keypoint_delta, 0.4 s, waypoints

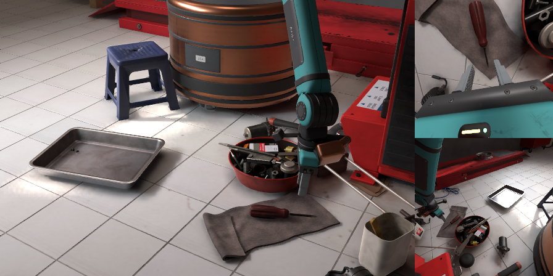R 244 717 1047, -8 100 0, 12 1 99, 45. Camera 836, -1 48 88, 100 1 0

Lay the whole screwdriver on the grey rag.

R500479499500500501500500501
